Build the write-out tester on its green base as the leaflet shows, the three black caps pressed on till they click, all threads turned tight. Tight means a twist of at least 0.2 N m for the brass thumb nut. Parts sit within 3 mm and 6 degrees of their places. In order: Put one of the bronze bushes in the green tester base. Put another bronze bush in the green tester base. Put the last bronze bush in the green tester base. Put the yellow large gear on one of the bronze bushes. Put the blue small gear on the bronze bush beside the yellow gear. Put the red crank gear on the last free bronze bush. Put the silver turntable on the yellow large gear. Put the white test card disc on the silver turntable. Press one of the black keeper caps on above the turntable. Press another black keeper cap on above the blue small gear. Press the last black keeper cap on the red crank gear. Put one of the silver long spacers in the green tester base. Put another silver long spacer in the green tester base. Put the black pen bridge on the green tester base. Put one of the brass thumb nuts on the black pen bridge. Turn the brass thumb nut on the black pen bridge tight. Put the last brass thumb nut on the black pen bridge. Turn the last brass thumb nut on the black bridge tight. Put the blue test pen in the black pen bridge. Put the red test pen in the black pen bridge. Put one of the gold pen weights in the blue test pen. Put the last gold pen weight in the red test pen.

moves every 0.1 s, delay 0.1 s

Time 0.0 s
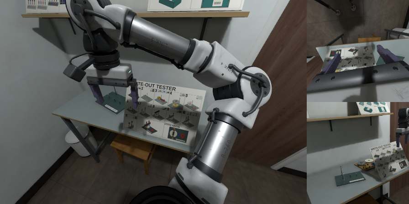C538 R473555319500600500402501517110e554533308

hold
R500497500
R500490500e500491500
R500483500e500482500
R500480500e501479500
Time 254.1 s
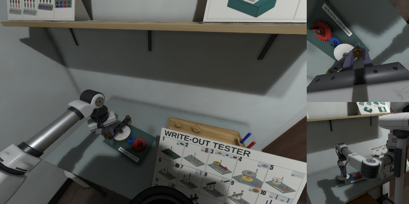C538 R445617331501600500413501450025e415571246

hold
R501500501500501499511
hold
hold
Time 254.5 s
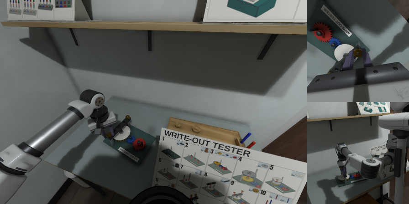C538 R445617331501600500413501450025e415571246

hold
hold
hold
R500494499
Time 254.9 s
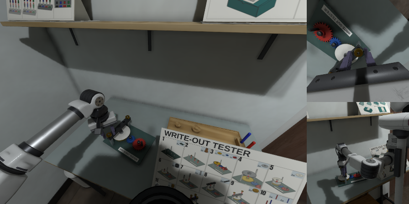C538 R445617331502600500413502451036e414571246

R500483500
R506470500e504473503
R515460500e507459503
R528461500500501500495e507464508
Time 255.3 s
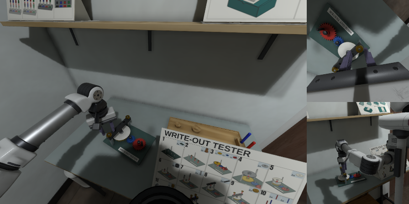C538 R448605331502600500413502451036e416560247

R540471500500503500500e506476516
R548483500500504500500e506483522
R552492500500503500500e506486525
R554498500500503500500e507488529
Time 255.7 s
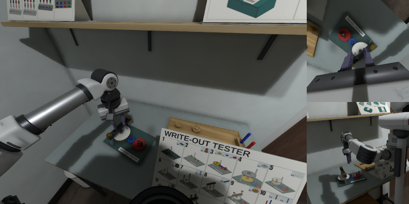C538 R468596331501600500411501455031e419552256

R554500500500503500500e509488532
R554501500500503499500e512487534
R555501500500503499500e514486536
R554501500500503499500e515496543
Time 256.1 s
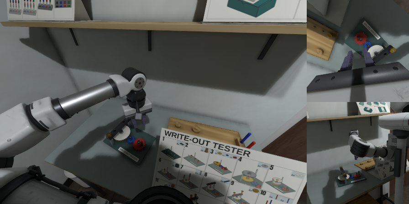C538 R492596331501600500409501459031e424545271

R555501500500503499500e517504549
R554501500500503500500e522501549
R554501500500503500500e525505551
R554501499500503499500e530504549
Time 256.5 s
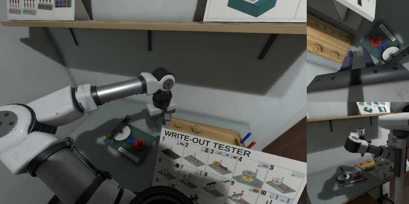C538 R515597330500600500407500463031e433546293

R554501500500503499500e535497544
R554500500500503500500e539503546
R555500500500503500500e541504543
R554501500501503499500e545498535
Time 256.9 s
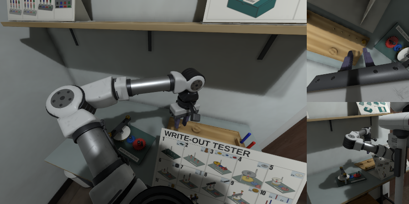C538 R539597330500600499405500468031e451547312

R554501500501503499500e547496530
R554501499500504499500e550507532
R554501500500504500500e552510530
R554501500500503500500
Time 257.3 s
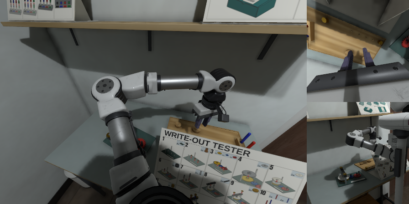C538 R563597330501600499404500473031e473548326

R554501500501503500500
R554500500501503499500
R553500500500503499500
R553501500500503499500
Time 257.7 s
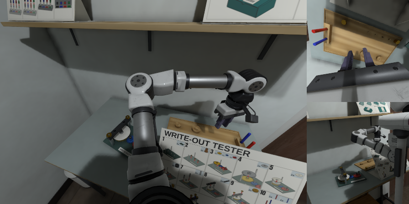C538 R587598330500600499403500477031e496547332

R554501500501503499500
R553501500501503500500
R550500500501503500500
R543500501
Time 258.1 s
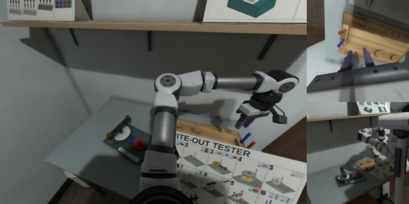C538 R610598329500600499402500481031e519549331

R535500501500502499500
R527500501500502499500
R518500501
R510500501
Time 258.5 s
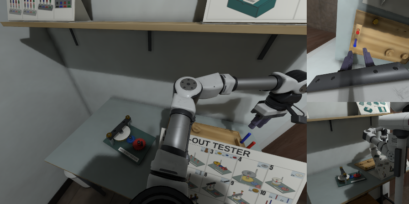C538 R622598329500600499401500483031e532550329

R504500501
hold
hold
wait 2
R500500500500501500500e499492497
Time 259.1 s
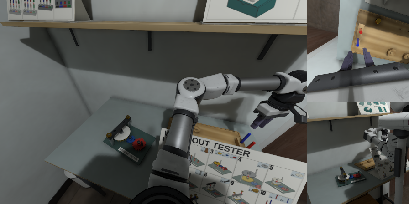C538 R623598329501600499401501483031e533550329

Re498481493
R500499500e498475490
Re499474488
Re500475487
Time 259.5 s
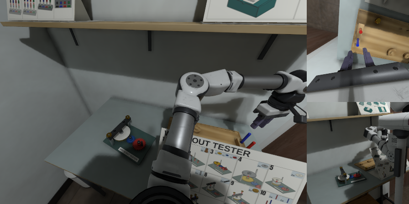C538 R623598329501600499401500484031e532541325

Re500480489
hold
hold
hold
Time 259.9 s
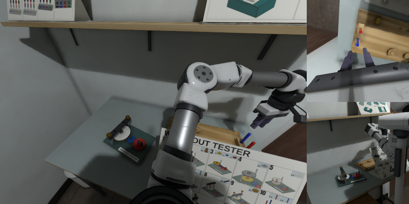C538 R623598329501600499401501484031e532536322

R500508500e500509505
R501517500e501517509
R501524501499500501500e503524511
R501527501499500502500e504528512
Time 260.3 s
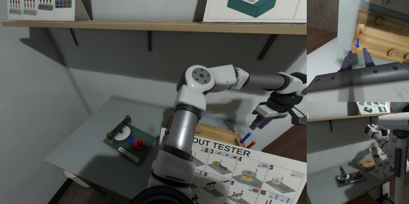C538 R623603329500600499401500484031e533542325

R501526499e503528511
R500524499e502524509
R500520500e500517506
R500517500
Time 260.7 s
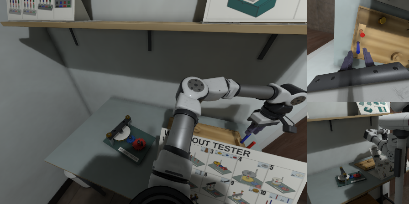C538 R623614329499600498401498484031e534552329

R500514500
R500510500
R500505500
hold
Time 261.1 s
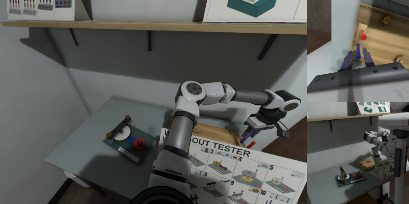C538 R624619329499600498401498484031e534554329

hold
hold
hold
R500500500500500500470
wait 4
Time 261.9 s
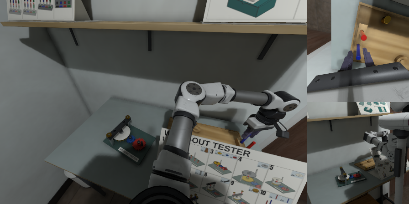C538 R624619329499600498401499484020e534554330

hold
hold
hold
R500495500
R500486500
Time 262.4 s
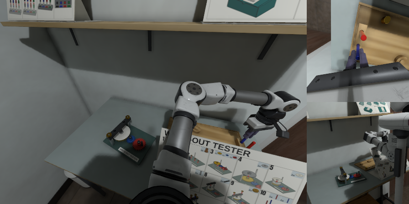C538 R623619329499600498401498484011e534554329

R498477501
R493473502
R481475503
R464481505e465494508
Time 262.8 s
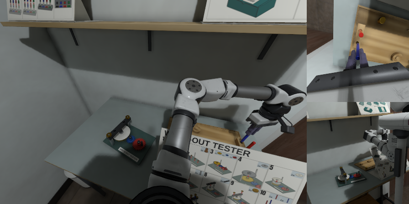C538 R621609330499600499401499484011e529549329

R453487507e453503512
R449491508
R449494508
R449495507
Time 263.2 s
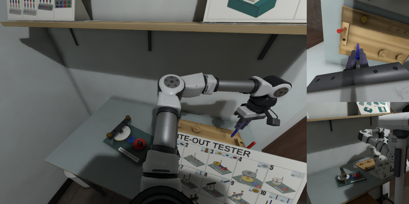C538 R601604333500600499401499484011e508548332

R448495507
R448496507
R449496507
R449495508
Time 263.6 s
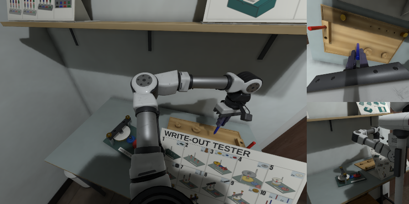C538 R579602336500600499401499484011e486547330

R448495508
R448495508500499500500
R449495507
R450495507
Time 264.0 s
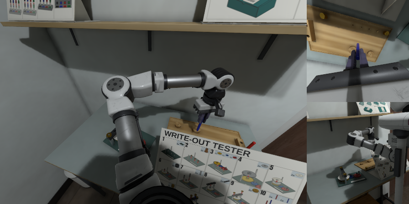C538 R556599340500600500401500484011e465548323

R449495508
R449495508
R449495507e462503471
R449495507500500500500e466498468
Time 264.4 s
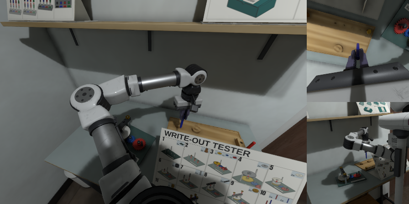C538 R534597343500600500401500484011e447551311

R449495508e468500468
R449495508
R449496508
R449496507
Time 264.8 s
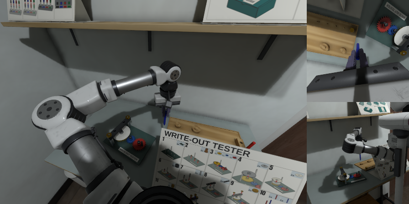C538 R511595346501600500401501484011e434553298

R449495507500500500500
R449494508e483500470
R449495508e486497471
R449495507e489492471
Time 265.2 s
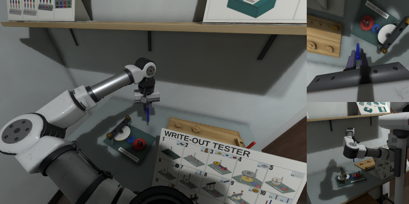C538 R489593350501600500401501484011e426554285

R451495507e492487472
R454495507e493493478
R460496506e494502486
R467497505e495504490
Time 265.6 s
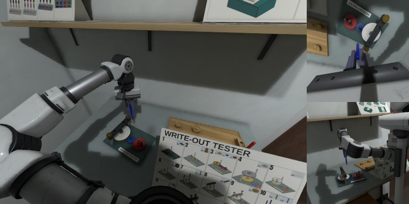C538 R468591353501600500401501484011e423552276

R475498504e497502493
R483498503501500500500
R490499501
hold
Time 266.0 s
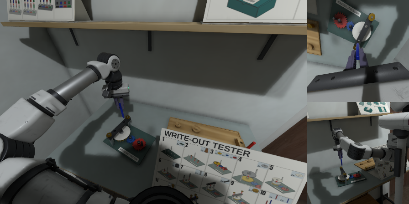C538 R458590354501600501401501484011e422553273

hold
hold
hold
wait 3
R501508500500500500505
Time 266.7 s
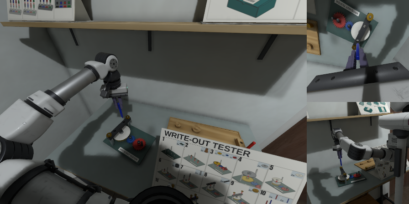C538 R458590354501600501401501484011e422553273

R502515500
R502516501
R501514500
R501513500
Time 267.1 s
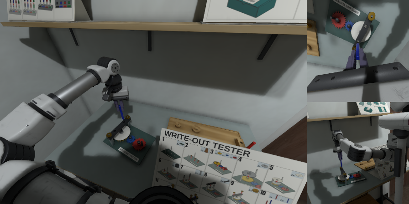C538 R459595354501600501401501484011e421556273

R500512500
R500512500500501500500
R500513500
R500516500
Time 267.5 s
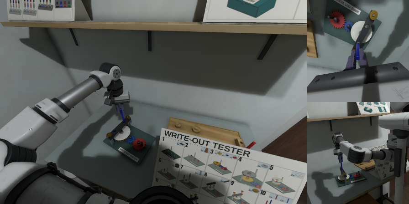C538 R459601354501600501401501484011e420559273

R500519500
R501520500
R501519500
R501515500
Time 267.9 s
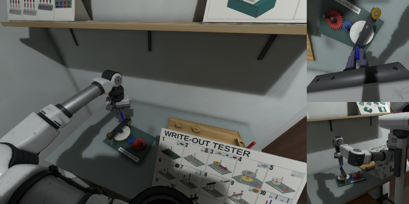C538 R459609354501600501401501484011e419563273

R501510500
R501505500
hold
hold
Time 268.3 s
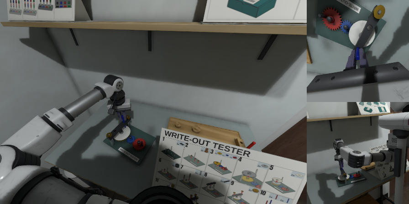C538 R459613354501600501401501484011e419564273

R501500501500500500500
hold
hold
R501500500500500500511
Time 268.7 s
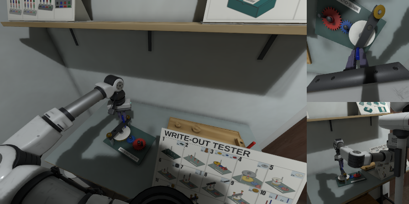C538 R459613354500600501401500484011e419564273

hold
hold
hold
hold
